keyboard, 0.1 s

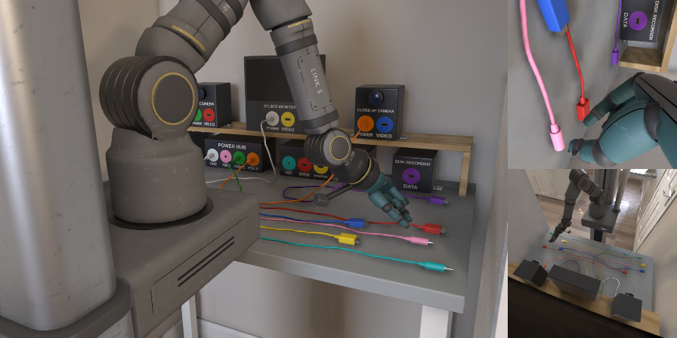R 272 320 738, 59 73 -35, 47 4 88, 10, tips 13 24 104, 13 55 105, 5 37 62. Base. Camera 363, -1 28 96, 100 3 0

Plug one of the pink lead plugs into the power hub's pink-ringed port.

> d2 f9 s1
